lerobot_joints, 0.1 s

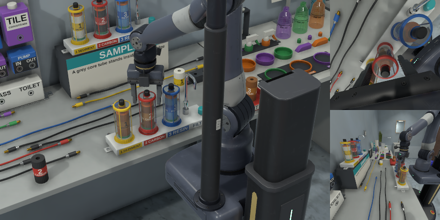R joints -24 11 112 0 57 -118, 338 126 949, 0 0 -100, -61 -79 0, 67. Torso joints 461. Base. Camera -965 821 1949, 70 -41 -58, -52 -86 -2
{"j1.pos": -24.3, "j2.pos": 10.6, "j3.pos": 112.1, "j4.pos": 0.1, "j5.pos": 57.3, "j6.pos": -118.3, "grip.pos": 61, "t1.pos": 460.6, "forward.pos": 0.0, "left.pos": 0.0, "turn_left.pos": 0.0}

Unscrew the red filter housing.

{"j1.pos": -24.2, "j2.pos": 10.7, "j3.pos": 112.1, "j4.pos": 0.1, "j5.pos": 57.2, "j6.pos": -88.8, "grip.pos": 61, "t1.pos": 460.6, "forward.pos": 0.1, "left.pos": 0.0, "turn_left.pos": 0.0}
